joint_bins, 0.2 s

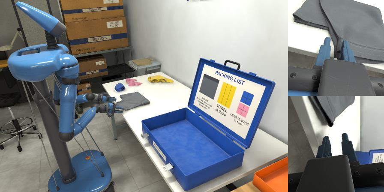R joints -38 -30 131 -49 -49 -38, 423 -109 40, 93 1 -36, 36 0 93, 25. L joints -37 -28 132 -46 -49 54, 430 102 48, 93 -3 -36, 1 -100 9, 24. Torso joints 562. Base. Camera -8 -1518 850, 38 82 -43, 89 -45 -7

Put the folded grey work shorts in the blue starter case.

133 125 133 137 128 119 68 135 125 133 138 130 118 65 128 128 128 128
